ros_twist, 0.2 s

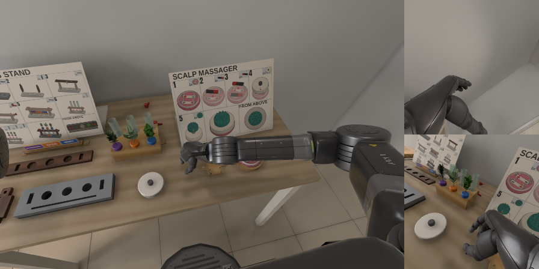R 409 -31 70, -10 37 -92, 98 20 -3, 16, tips 16 25 125, 15 69 126, 6 43 74, -10 40 66, -22 39 59. L 525 35 679, -22 -97 6, -98 22 -5, 96, tips 15 12 123, 21 -106 124, 4 -106 125, -13 -107 122, -28 -104 102. Base. Head -12 51. Camera 71 -17 660, 61 -14 -78, -22 -98 0

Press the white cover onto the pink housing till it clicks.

right_twist: {linear: {x: -0.029, y: 0.238, z: -0.015}, angular: {x: 0.40, y: 0.08, z: 0.25}}
right_gripper: {position: 0.015}
right_thumb: {thumb_x: 0.000, thumb_y: 0.000, thumb_z: 0.000}
right_index: {index_x: 0.000, index_y: 0.000, index_z: 0.000}
right_middle: {middle_x: 0.000, middle_y: 0.000, middle_z: 0.000}
right_ring: {ring_x: 0.000, ring_y: 0.000, ring_z: 0.000}
right_little: {little_x: 0.000, little_y: 0.000, little_z: 0.000}
left_twist: {linear: {x: 0.001, y: 0.002, z: 0.000}, angular: {x: 0.00, y: 0.00, z: 0.00}}
left_gripper: {position: 0.096}
left_thumb: {thumb_x: 0.000, thumb_y: 0.000, thumb_z: 0.000}
left_index: {index_x: 0.000, index_y: 0.000, index_z: 0.000}
left_middle: {middle_x: 0.000, middle_y: 0.000, middle_z: 0.000}
left_ring: {ring_x: 0.000, ring_y: 0.000, ring_z: 0.000}
left_little: {little_x: 0.000, little_y: 0.000, little_z: 0.000}
cmd_vel: {linear: {x: 0.000, y: 0.000}, angular: {z: 0.00}}
head: {pan: 0.00, tilt: 0.00}
